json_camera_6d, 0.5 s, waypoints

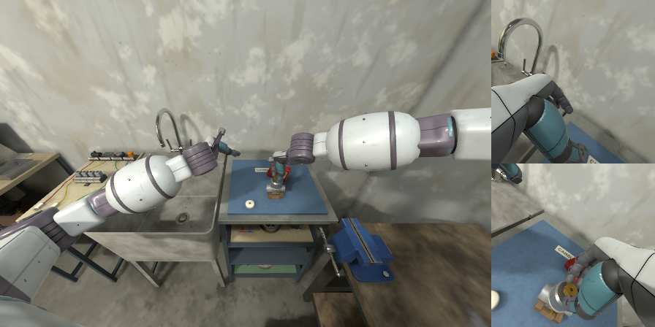R 148 58 750, -1 79 62, -9 -62 78, 22, tips 23 36 153, 34 78 154, 9 79 154. L -70 -64 724, 60 10 79, 68 45 -58, 44, tips 22 -14 153, 22 -101 154, 8 -54 93. Camera 655, 0 -78 -62
{"right": {"position": [0.148, 0.058, 0.750], "rotation": [-0.996, 0.049, -0.077, -0.091, -0.616, 0.782], "gripper": 0.022, "thumb": [0.023, 0.036, 0.153], "index": [0.034, 0.078, 0.154], "middle": [0.009, 0.079, 0.154]}, "left": {"position": [-0.070, -0.064, 0.724], "rotation": [0.413, -0.886, -0.209, 0.681, 0.453, -0.575], "gripper": 0.044, "thumb": [0.022, -0.014, 0.153], "index": [0.022, -0.101, 0.154], "middle": [0.008, -0.054, 0.093]}}

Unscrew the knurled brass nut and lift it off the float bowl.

{"right": {"position": [0.147, 0.057, 0.751], "rotation": [-0.617, -0.489, 0.617, 0.787, -0.379, 0.487], "gripper": 0.027, "thumb": [0.023, 0.034, 0.153], "index": [0.034, 0.080, 0.154], "middle": [0.009, 0.081, 0.154]}, "left": {"position": [-0.071, -0.064, 0.724], "rotation": [0.412, -0.887, -0.210, 0.681, 0.453, -0.576], "gripper": 0.044, "thumb": [0.022, -0.013, 0.153], "index": [0.022, -0.102, 0.155], "middle": [0.008, -0.055, 0.093]}}
